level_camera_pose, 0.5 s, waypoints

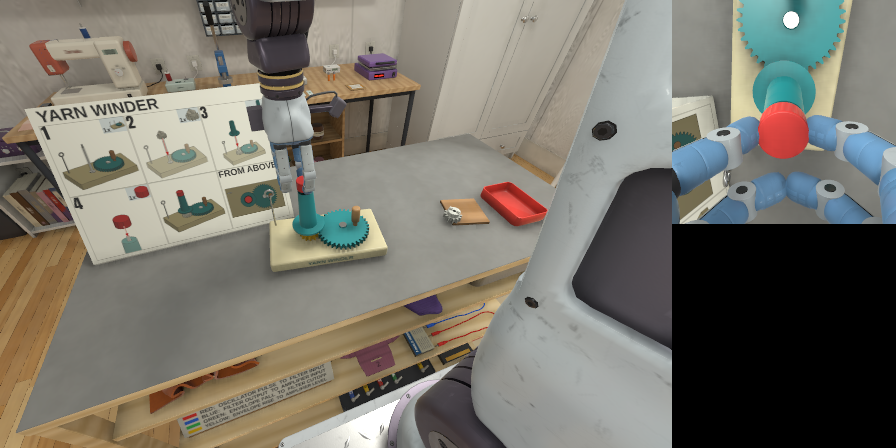R -73 279 399, 0 100 0, 31 0 -95, 23, tips 19 -19 146, 18 19 146, -18 7 143, -18 -5 142. Camera 451, 0 69 72, 100 0 0
R482570350500600500531500405023t500500500i500500500m500500500r500500500

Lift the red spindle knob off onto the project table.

R482569350500600500534500406008t499511496i501485495m500496498r500503498
